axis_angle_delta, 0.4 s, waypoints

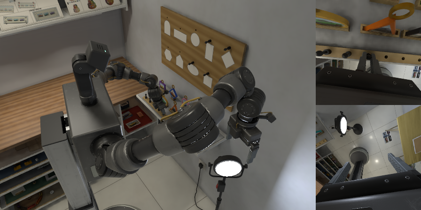R 501 -382 519, 0 0 -100, 0 -100 0, 110. L 536 415 42, 30 3 -95, 10 -100 -1, 13. Base. Camera 30 -828 1209, 27 72 -63, 93 -37 -3

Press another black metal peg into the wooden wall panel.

right position: 0.0 0.0 0.0
left position: 1.4 -0.1 15.4; rotation: 0.13 -0.99 0.04 19.6; gripper: 0.0
base: 0.0 0.0 0.0
